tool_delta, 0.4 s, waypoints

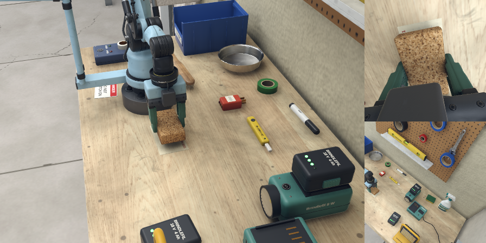R -58 654 871, 2 100 -7, -97 0 -26, 61. Camera 699, -2 60 80, 100 3 0

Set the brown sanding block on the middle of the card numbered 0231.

R497500521500500502515
